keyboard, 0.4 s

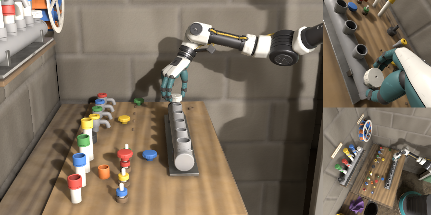R 49 445 1395, 0 100 0, -76 0 -65, 51, tips 15 14 125, 23 80 125, 7 80 125, -10 40 66, -21 39 59. Base. Camera 552, 0 33 94, 100 0 0

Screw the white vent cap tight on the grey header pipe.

> a1 f1 s1 q12
